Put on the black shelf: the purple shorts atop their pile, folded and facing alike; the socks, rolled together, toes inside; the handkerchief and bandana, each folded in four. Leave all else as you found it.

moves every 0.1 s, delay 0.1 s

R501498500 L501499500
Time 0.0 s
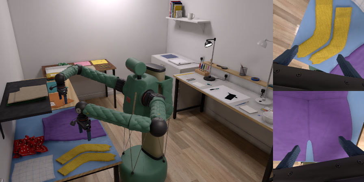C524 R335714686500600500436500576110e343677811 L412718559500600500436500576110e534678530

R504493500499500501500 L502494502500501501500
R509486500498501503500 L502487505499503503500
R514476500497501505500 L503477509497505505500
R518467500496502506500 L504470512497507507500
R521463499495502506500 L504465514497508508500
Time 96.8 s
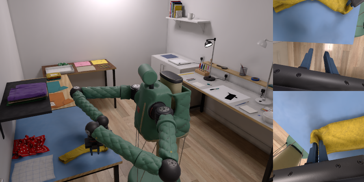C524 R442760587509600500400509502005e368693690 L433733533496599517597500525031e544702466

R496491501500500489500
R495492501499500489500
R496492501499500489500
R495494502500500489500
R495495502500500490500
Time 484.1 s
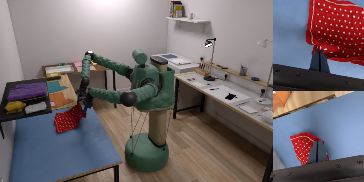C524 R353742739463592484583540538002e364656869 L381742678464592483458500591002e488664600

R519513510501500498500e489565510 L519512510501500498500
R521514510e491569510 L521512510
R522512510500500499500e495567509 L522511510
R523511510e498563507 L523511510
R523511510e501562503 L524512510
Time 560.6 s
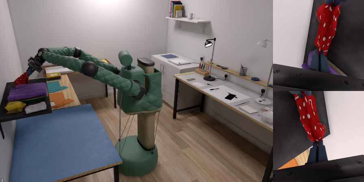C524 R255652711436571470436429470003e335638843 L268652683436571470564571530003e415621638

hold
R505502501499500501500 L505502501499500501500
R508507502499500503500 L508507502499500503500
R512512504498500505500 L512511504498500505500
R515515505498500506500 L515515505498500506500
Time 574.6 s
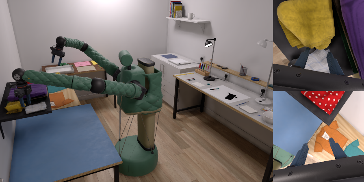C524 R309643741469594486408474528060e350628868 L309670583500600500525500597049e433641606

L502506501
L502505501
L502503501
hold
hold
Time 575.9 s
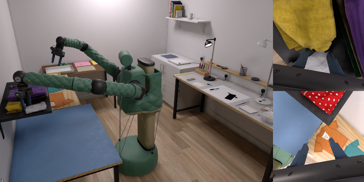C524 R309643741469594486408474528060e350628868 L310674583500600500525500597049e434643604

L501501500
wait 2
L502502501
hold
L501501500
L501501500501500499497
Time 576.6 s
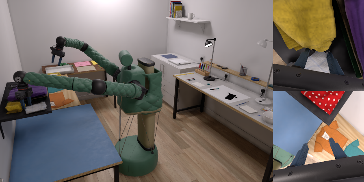C524 R309643741469594486408474528060e350628868 L310674583499600499525501597049e434643604

L501502501
L501502502501500500493
hold
L501501502501500500496
L501501503
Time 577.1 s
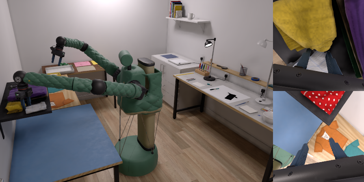C524 R309643741469594486408474528060e350628868 L310674583499600500525501597042e434643604

L501501503501500499496
L501501503
L501502503500500500495
L501501503
L501501503501500499496
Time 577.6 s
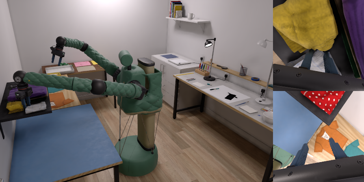C524 R309643741469594486408474528060e350628868 L309674584499600499524501597030e434643604

L501501503
L501501503501500500496
hold
L501501503
hold
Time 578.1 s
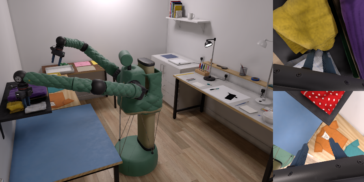C524 R309643741469594486408474528060e350628868 L309674585499600500524500597022e434643604

hold
hold
L502499501
L503497502500501499500
L503495502
L503492502500500499507
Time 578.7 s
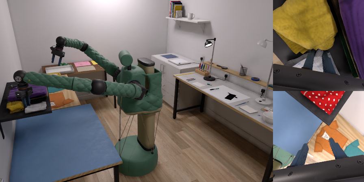C524 R309643741469594486408474528060e350628868 L310674585500600500525500597022e434643604

L503488501
L503485501500500500519
L503480501
L504476502500499501508
L504476503500496501500e490494511
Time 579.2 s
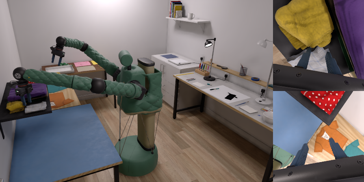C524 R309643741469594486408474528060e350627868 L310668586501600500525500597041e433641606

L505478502500492502508e492493510
L506480501499491502500
L508481500499491502509
L509482501499491502500
L510486500500491502504
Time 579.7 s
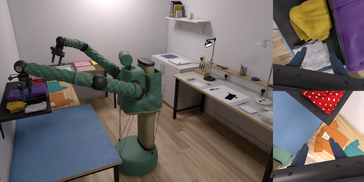C524 R309643741469594486408474528060e350628868 L313657586498600499512501599066e435636608

L508490500500493501500
L507492500500495501500
hold
hold
hold
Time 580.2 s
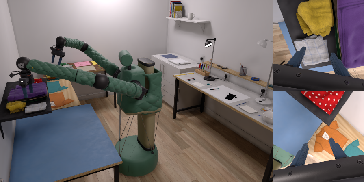C524 R309643741469594486408474528060e350628868 L316652586496600498501502600070e439634606

hold
L501499503500498500494
L501499505500496499481
L500500507500494499500
L500502509500492499488
L500504509501490499500e488502506
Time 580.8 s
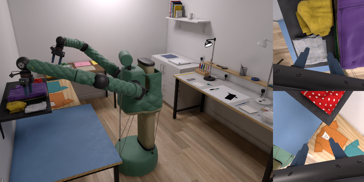C524 R309643741469594486408474528060e350628868 L315653588497600498496502600051e438633607

L500505508501491499488
L500507508501491499500
L500509508501491499487
L499510507501491499500
L499511506500491499493
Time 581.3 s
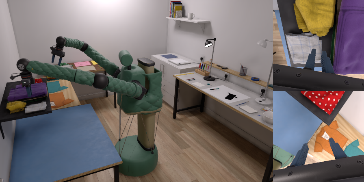C524 R309643741469594486408474528060e350627868 L315657592499600499478500598014e438633607

L500512506500491499500
L500513506501491500495
L500518505501493500500e492509501
L501522504500494500500
L500519503500496500500
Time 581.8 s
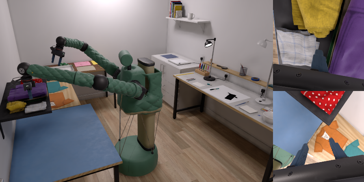C524 R309643741469594486408474528060e350627868 L314665595501600500463500593000e438635606

L501514502500497500500
L501506501
L501501501
hold
hold
hold
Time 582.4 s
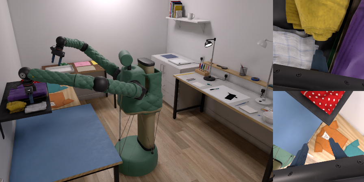C524 R309643741469594486408474528060e350627868 L313672596500600500459500591000e439638604

hold
L500503500
L499506500
L500505500
hold
hold
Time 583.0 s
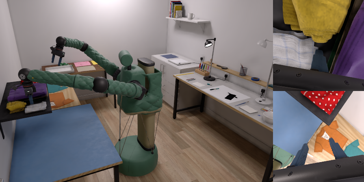C524 R309643741469594486408474528060e350627868 L313674596501600500459500591000e438639603

hold
hold
hold
L501500500
L501501501
L501501501
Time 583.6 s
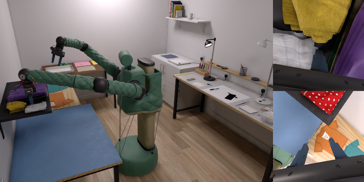C524 R309643741469594486408474528060e350627868 L313674596501600500459500591000e438639603

L501501500
L501501500
L501502500
hold
hold
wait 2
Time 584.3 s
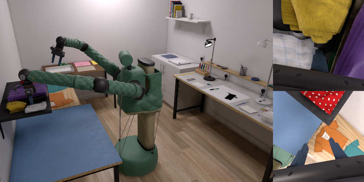C524 R309643741469594486408474528060e350628868 L313675596500600500459500591000e438639603

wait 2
L501502499
L500502497
L499502496
L498502496
L498502496
L499502496
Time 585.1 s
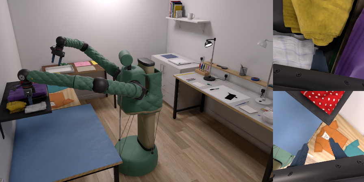C524 R309643741469594486408474528060e350628868 L312675594500600500459500591000e437640604

L499502496
L499502496
L498502496
L498502496
L499501496
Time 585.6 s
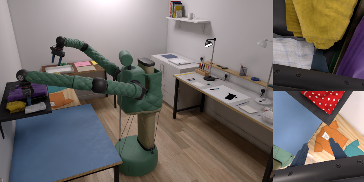C524 R309643741469594486408474528060e350628868 L310675592501600500459500591000e436641604

L499501496
L500502497
hold
hold
L501498499
L501495500
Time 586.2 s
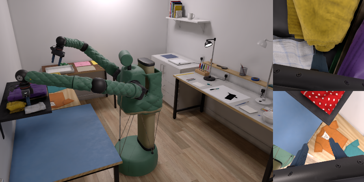C524 R309643741469594486408474528060e350628868 L310675591501600500459500591000e435641605

L501493501
R502498501 L502490501
L502487501
L502485501500500501510
L503481500500500500507
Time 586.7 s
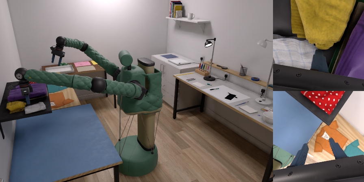C524 R309643741469594486408474528060e350627868 L310671591500600500459500591000e434640606

L504477499500500500519
L505475500500501500500e489494512
L507475500500502500531e490493512
L510474498500503500500
L512476497500504500528
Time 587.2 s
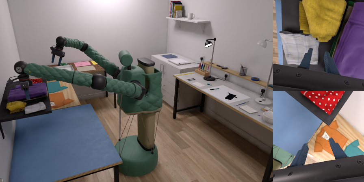C524 R309643741469594486408474528060e350627868 L312659590500600500460500592041e434635608

L514479495500505500500
L515480494500505500519
L517480494500504500500
L517481495500504500509
L515485495500503500500e499497502
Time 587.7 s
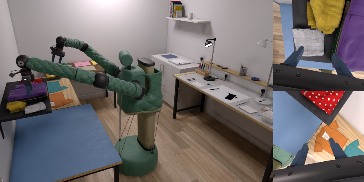C524 R309643741469594486408474528060e350628868 L320647587500600500469500595089e440631607

L512490497500503500500e497498503
L507494499
hold
hold
hold
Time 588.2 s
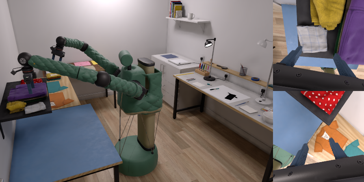C524 R309643741469594486408474528060e350628868 L323645586500600500472500596089e442630607

L509496504499501502500
L518492508498503504500
L530487512497504506500
L536486516497505507500e537498482
L539489517496507507500e540500482
